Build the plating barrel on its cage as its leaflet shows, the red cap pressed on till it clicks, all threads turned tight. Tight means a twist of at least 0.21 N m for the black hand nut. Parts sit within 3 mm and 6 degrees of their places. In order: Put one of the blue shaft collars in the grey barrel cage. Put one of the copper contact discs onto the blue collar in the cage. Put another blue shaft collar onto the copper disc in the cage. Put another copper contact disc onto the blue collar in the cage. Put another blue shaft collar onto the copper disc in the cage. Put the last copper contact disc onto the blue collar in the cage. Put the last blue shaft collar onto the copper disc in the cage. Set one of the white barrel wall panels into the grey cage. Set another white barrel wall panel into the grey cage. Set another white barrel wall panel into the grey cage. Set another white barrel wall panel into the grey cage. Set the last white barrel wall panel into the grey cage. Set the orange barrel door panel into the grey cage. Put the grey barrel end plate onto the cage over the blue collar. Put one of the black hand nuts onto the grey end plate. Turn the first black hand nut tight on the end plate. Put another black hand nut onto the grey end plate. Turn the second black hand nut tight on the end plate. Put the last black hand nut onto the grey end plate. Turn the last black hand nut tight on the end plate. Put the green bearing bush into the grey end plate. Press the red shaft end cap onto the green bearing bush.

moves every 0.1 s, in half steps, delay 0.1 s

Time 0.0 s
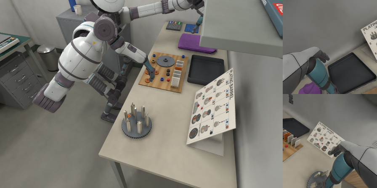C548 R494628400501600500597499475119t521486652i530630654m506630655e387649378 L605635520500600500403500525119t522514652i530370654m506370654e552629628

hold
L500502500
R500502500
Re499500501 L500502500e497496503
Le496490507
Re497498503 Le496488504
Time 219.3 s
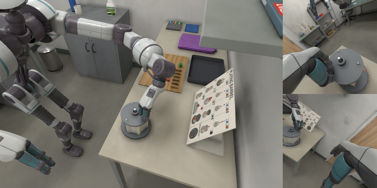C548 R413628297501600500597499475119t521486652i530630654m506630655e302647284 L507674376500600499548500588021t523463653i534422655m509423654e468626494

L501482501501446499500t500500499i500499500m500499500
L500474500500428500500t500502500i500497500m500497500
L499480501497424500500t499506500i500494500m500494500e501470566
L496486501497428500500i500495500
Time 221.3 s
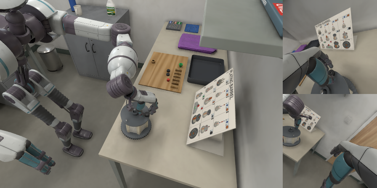C548 R413628297501600500597499475119t521486652i530630654m506630655e302647284 L506674376501600500412500453022t522463654i534421655m509420655e467618477

L499508501501500501500t499500500m500502500
Lt501487496i499506498m500504498
L500502500t502474491i498512496m499510495
L500502500500502500500t503465486i497517494m499515493
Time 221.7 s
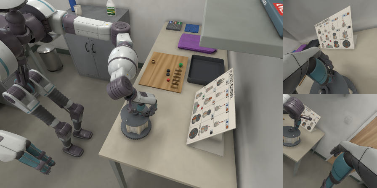C548 R413628297501600500597499475119t521486652i530630654m506630655e302647284 L506674376500600500412500453018t522461653i534423655m509422654e467617477

L501500501500512500500
L501500501500526500500t503470488
L501500501500546500500t503467487i497518494m499516494
L503500503499564501500e510486569
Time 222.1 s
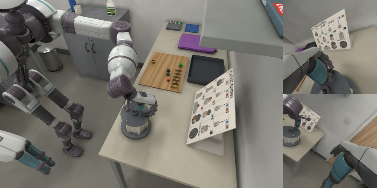C548 R413628297501600500597499475119t521486652i530630654m506630655e302647284 L506674376501600501404501471016t522460653i534424655m508423654e468616482

L501500504499582501500
L501500504499594501500i497516494e504490598
L503500503499598501500
L503500503499596501500t502469488i497515494m500513494e498488581
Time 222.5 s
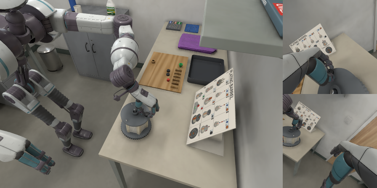C548 R413628297501600500597499475119t521486652i530630654m506630655e302647284 L506674376500600502407500536016t522460653i534425655m508424654e469614500

L503500503496588501500e498478564
L503500503496580501500
L504500501497574503500
L504500501499570501500
